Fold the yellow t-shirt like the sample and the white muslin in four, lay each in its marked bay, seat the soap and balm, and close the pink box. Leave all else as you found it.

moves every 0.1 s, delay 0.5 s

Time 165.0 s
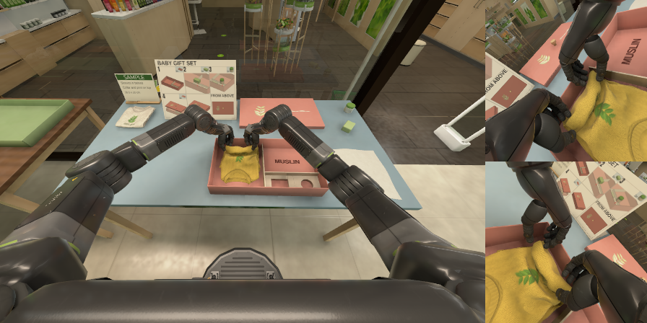C553 R508636377495599487447508584022t517531624i520573624m504564625r488563621l472568609e572597303 L480636378506599487447492416025t514474624i520435625m504434625r488437622l472435609e411585306 E500552

Rr500498500
Rr500497500
hold
hold
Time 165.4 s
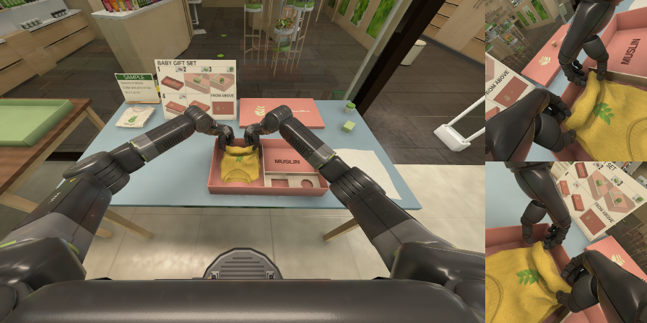C553 R508635377494599489447506585024t515527624i521567625m504567625r487570622l472569609e573598302 L480635377505599490447494416026t515474624i521433625m504433625r488433622l472431609e410585305 E500552

R501496499501499500500 L499497498501500500500
R503493499502499500500 L497493498502499499500
R504489498503500500500 L496490498503499499500
R504489497503500499500e509495501 L496489497503500499500
R503488497503500499500 L497488497503500500500e491492499
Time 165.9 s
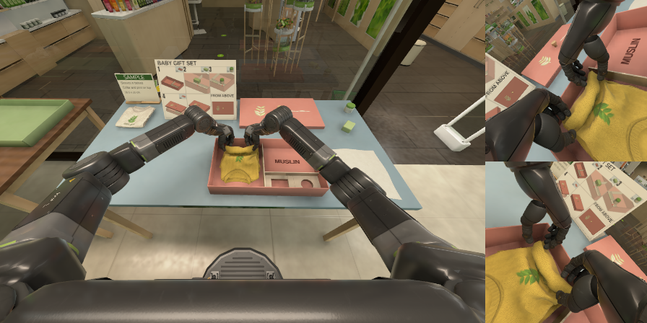C553 R508635377494599489448506585025t515527624i521567625m504567625r487567622l472569609e573598302 L480635377505599490447494415026t515474624i521433625m504433625r488433622l472431609e410585305 E500552

R502487497503500500500 L498486497503500500500
R501486496503500500500 L500486496503500500500
R500486494503500500500 L500487494503500500500
R500487493503500500500 L500487493503500500500
